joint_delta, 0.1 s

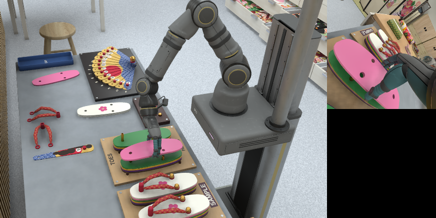R joints 18 27 17 124 51 40 -140, 395 93 79, 11 0 -99, -3 100 0, 76, tips 13 -7 104, 18 81 106, 3 81 105. Torso joints 589. Base. Camera 703 1033 984, -27 -75 -60, -95 31 5

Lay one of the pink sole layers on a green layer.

R505527504499511480474497t500501500i500499500m500499501
